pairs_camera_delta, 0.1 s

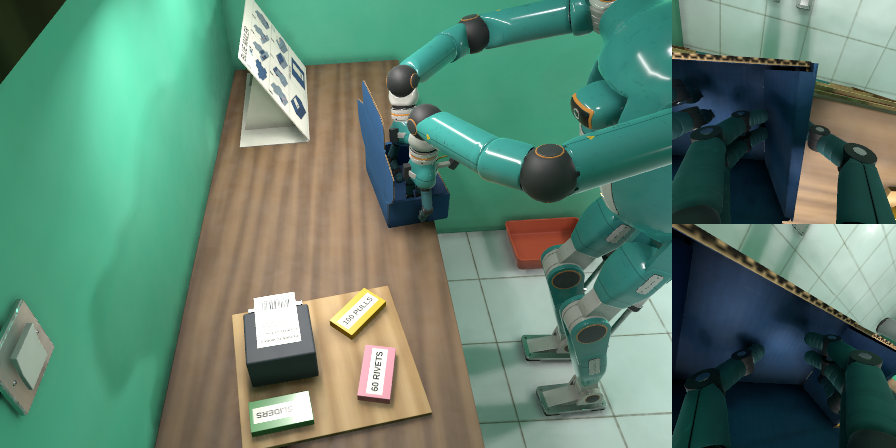R 175 -108 1396, 10 93 37, 62 23 -75, 44, tips 0 -30 145, 12 30 147, -12 31 147. L 190 -34 1312, 5 72 69, 19 67 -72, 31, tips 0 23 144, 12 -25 146, -12 -25 146. Base. Camera 907, -6 -73 -68

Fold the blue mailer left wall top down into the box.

R: position x=+1 y=+7 z=+7 rotation rx=-0.2 ry=+0.8 rz=-0.6 grip=+12 thumb thumb_x=+0 thumb_y=-12 thumb_z=+2 index index_x=+0 index_y=+0 index_z=+0 middle middle_x=+0 middle_y=+0 middle_z=+0 | L: position x=+0 y=+4 z=-2 rotation rx=+1.5 ry=-0.2 rz=+0.1 grip=-5 thumb thumb_x=+0 thumb_y=-3 thumb_z=+0 index index_x=+0 index_y=+3 index_z=+0 middle middle_x=+0 middle_y=+3 middle_z=+0 | base forward=+0 left=+0 turn_left=+0.0
